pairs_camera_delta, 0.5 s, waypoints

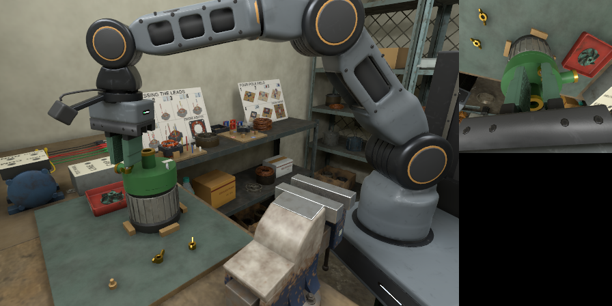R -189 6 472, -6 94 33, -95 -15 28, 18. Base. Camera 1259, -2 -94 -34

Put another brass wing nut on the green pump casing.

position x=+29 y=+21 z=-37 rotation rx=+9.7 ry=-58.5 rz=+1.7 grip=-1 | base forward=+0 left=+0 turn_left=+0.0
